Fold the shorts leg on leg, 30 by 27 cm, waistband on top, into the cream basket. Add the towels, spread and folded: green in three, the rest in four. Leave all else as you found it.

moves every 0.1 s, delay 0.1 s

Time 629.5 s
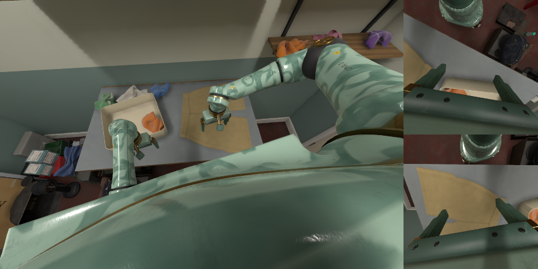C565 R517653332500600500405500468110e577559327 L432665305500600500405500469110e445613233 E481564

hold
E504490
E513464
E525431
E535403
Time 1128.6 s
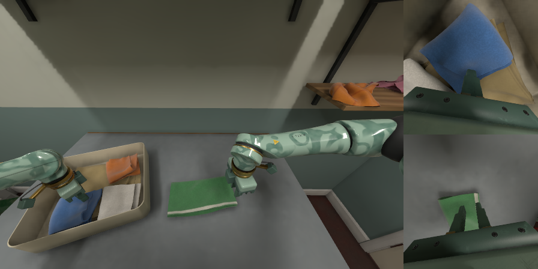C541 R532622311500600500519500402024e599546297 L389636310500600500420500560000e365553246 E500540

hold
R500500500500497500522 L501488499
R500499501500494500500 L501475499
R501499502500491500500 L501468500
R501500502500488500500 L503466500500499500500
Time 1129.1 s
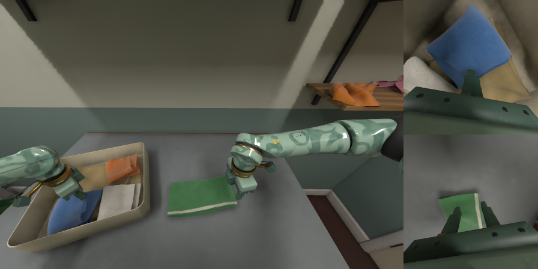C541 R532622311500600500524500403046e599545297 L389631309500600500420500560000e365552245 E500540

R500500503500486501500 L510468500500496500500
R500500503501485501500 L518472500500494500500
R500501504502484501500 L526477499500494500500
R499501504502484501500 L532482500500494499500
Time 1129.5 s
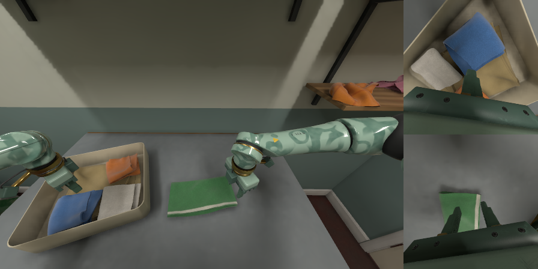C541 R532623313499600501543501410046e599544297 L393617310500600501417499555000e364549243 E500540

R499501504501485501500 L534488500499494499500
R499501504501485501500 L534494500499493500500
R499501503501485500500 L536498501499492499500
R500501503501485501500 L537499501500492498500
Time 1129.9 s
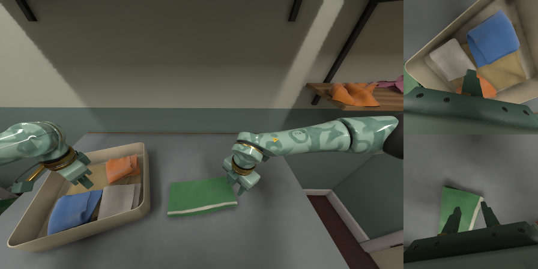C541 R531623314497600502563504422046e599544297 L408612310500600501412500547000e366550250 E500540

R500501503501485501500 L538500501500492498500
R500501503501486501500 L540500502499492499500e512502528
R499501503501486501500 L542500502499492499500e515501531
R499502503501486501500 L544500503500492498500e518502532
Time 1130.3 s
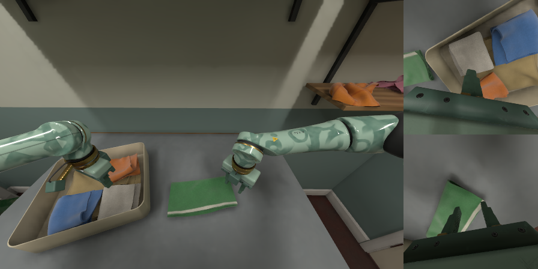C541 R531624316496600503579505439046e599543297 L424612311502600500407502535000e370552261 E500540

R499502502501485501500 L547501503500492498500
R499501502500485501500 L549501503499492498500
R500501503500486501500 L550501503499492498500
R500501503501486501500 L550501503500492498500
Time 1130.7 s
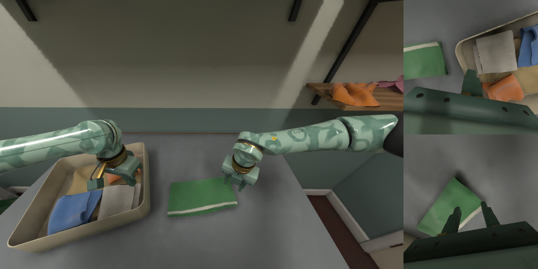C541 R531625317493600503590507458046e599543297 L445612312504600500403504524000e380553276 E500540

R500501502501489501500 L540501503500494499500
R499500501501493501500e500496500 L527501501500496499500
R499500500 L513501500
R499499499500499500500
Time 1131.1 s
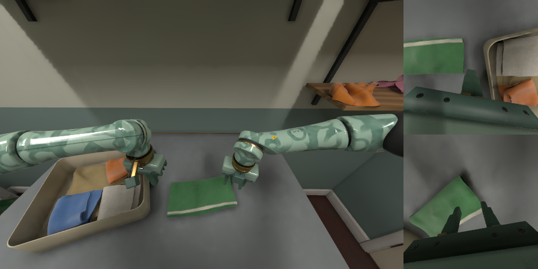C541 R531625318492600502596509472046e598542297 L461613313504600500401504515000e391553288 E500540

hold
hold
R500501501500497500500 L505502500500498499540
R499502503500493501500 L510506500500495498540
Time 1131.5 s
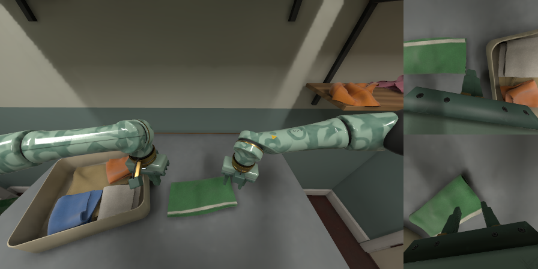C541 R530625318491600502596509474046e598542297 L463613313505600500401505514000e392554288 E500540

R499504504500489501500 L513512500499492498540
R499506504500486501500 L515518499499490497515
R498509503500485501500 L514522500500490497500
R498511503500486502500 L511526500500491497500
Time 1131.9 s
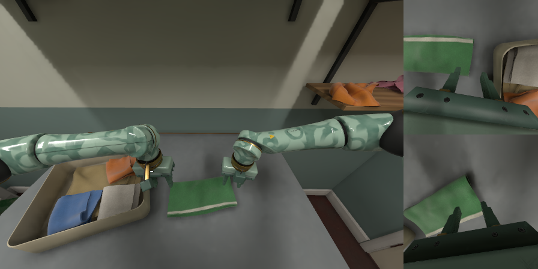C541 R530627320490599501599510490046e598543298 L468618313508600500400508503046e395557290 E500540

R499515501500489502500 L507531499500492497500
R500518500500492501500 L504533499500495498500
R499516499 L502528499
R499512499501499500500 L501520500
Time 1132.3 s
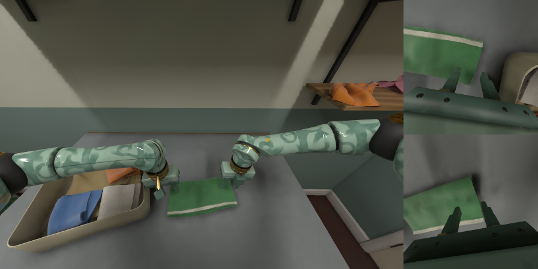C541 R529633321488599499599512506046e596547298 L471630313512599500401512492046e397566289 E500540

R500506500501499500500 L500510500
L500503499
hold
hold
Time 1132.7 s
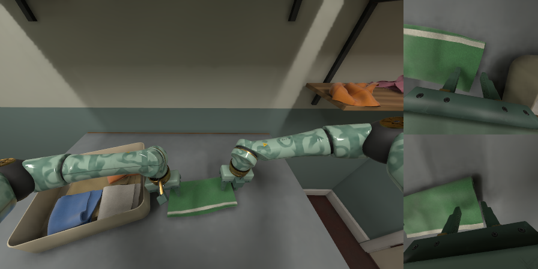C541 R529637321488599499599512509046e596549299 L472637313512599500401512492046e398569289 E500540

R500502499 L500501500
R501504499 L500504500
R502506500 L500506500501499500500
R502507500 L500507500
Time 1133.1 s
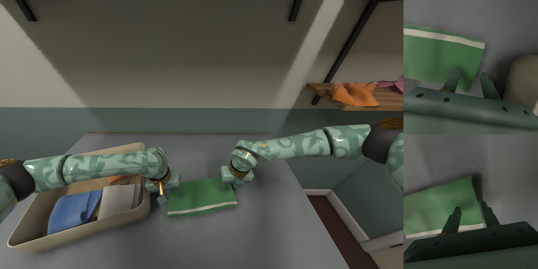C541 R529638320488599499599512509046e596549299 L472638313512599501401512492046e398570289 E500540

R501506500 L500506499
R501504499 L500504499
R501502499
hold
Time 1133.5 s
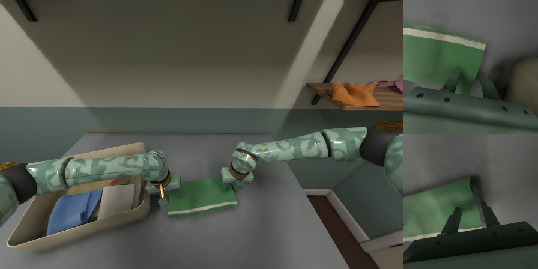C541 R530641321488599499599512509046e596551299 L472641313512599501401512491046e398571288 E500540

L500500500
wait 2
R500501500 L500500500
L500501500
R500501499 L500502499
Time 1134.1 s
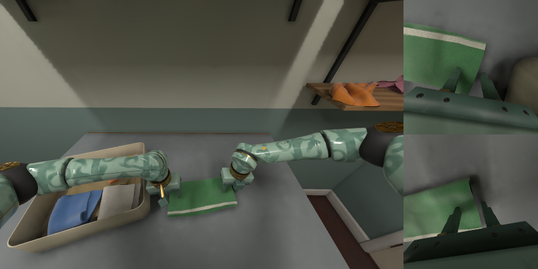C541 R530641321488599499599512509046e596551299 L472641314512599501401512491046e398571288 E500540

L500502499
R500501500 L500502500
R500501500 L501503500
R500501499
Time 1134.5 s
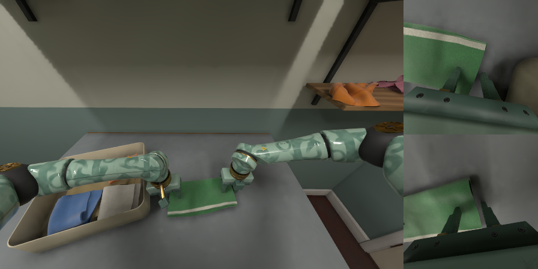C541 R530642321488599499599512509046e596552299 L472642314512599502401512491046e398572288 E500540

L501502500
R498502499 L503502500
R495501499 L505501500
R493501499 L507501500
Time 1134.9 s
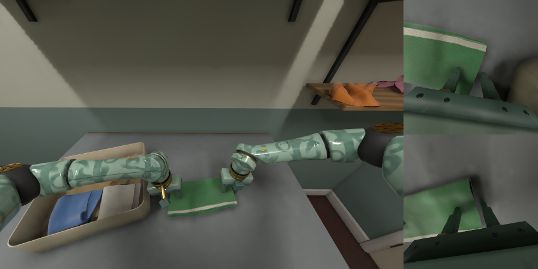C541 R530642321488599499599512509046e595552299 L472642314512599502401513491045e399572288 E500540

R493501500 L507501500
R494500500 L507501500
R494500499 L506501500
L504501500
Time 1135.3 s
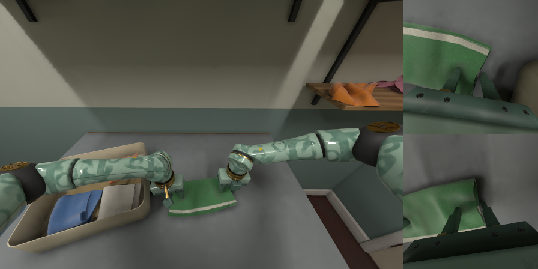C541 R527642320488599499599512509046e593552300 L475642314512599502401512491045e401573289 E500540

R498501500
hold
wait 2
R499501500500501500490 L501501499500500500490
R499501500500501500490 L501501500500500500490
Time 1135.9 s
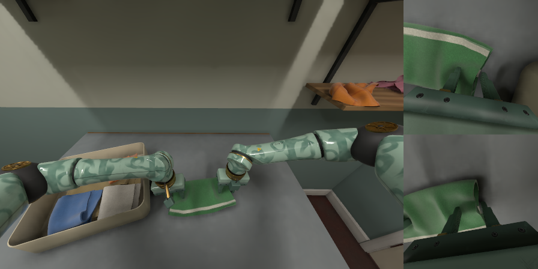C541 R527642320488599499599512509046e593552300 L476642314512599502401512491045e401573290 E500540

R500501500500500500490 L501502500500500500490
R500502500500500500490 L500502500500500501490
R501502500500500500490 L499502500499500501490
R501502500500500499490 L498503500499500501490
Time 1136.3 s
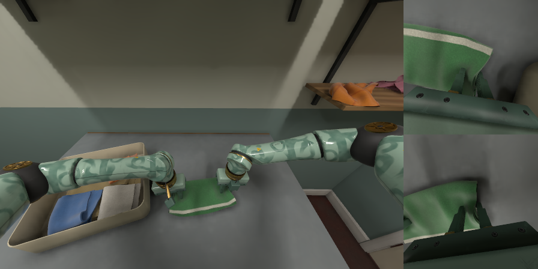C541 R526642320487599499599513508020e592552300 L476642314513599502401513491025e402573290 E500540

R502502500500500499490 L498503500500500501490
R502502500500500499491 L497503499500500501491
R502503500499500499494 L497503499500500501492
R502503500499500499495 L497503499500500501495
